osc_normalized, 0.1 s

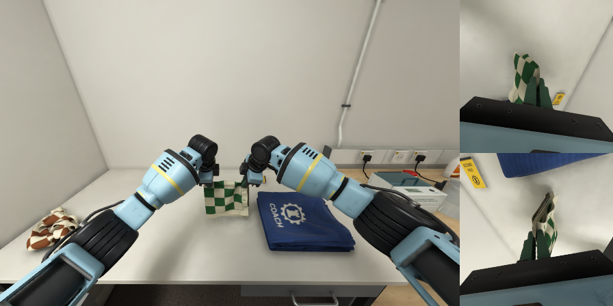R 657 -58 1066, 37 25 -90, -92 -1 -38, 5. L 663 85 1061, 38 1 -92, 92 0 38, 4. Base. Head 0 25. Camera 147 0 1441, 91 0 -42, 0 -100 0

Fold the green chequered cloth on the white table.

[0.000, 0.000, 0.000, 0.000, 0.000, 0.000, 0.92, 0.000, 0.000, 0.000, 0.000, 0.000, 0.000, 1.00, 0.000, 0.000, 0.000, 0.000, 0.000]
